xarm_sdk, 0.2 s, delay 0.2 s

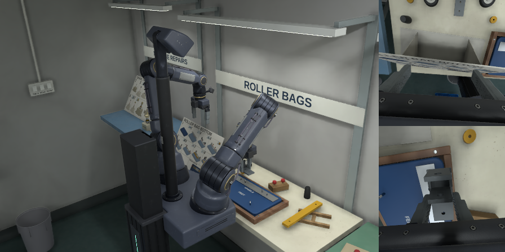R 438 44 101, 0 0 -100, 100 -6 0, 39. L 393 352 297, 0 0 -100, 0 -100 0, 110. Base. Camera -689 -1156 1030, 51 77 -38, 82 -57 -6
right.set_servo_cartesian([437.8, 44.0, 101.3, 179.8, -0.1, 86.5])
right.set_gripper_position(299)
left.set_servo_cartesian([392.8, 352.1, 296.6, 179.8, 0.1, 0.0])
left.set_gripper_position(850)
base.move(0.0, 0.0, 0.0)

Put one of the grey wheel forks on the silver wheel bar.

right.set_servo_cartesian([411.1, 46.4, 87.3, 179.9, 0.0, 90.0])
right.set_gripper_position(215)
left.set_servo_cartesian([393.2, 351.4, 296.8, 180.0, 0.0, 0.0])
base.move(-0.1, -0.1, 0.0)
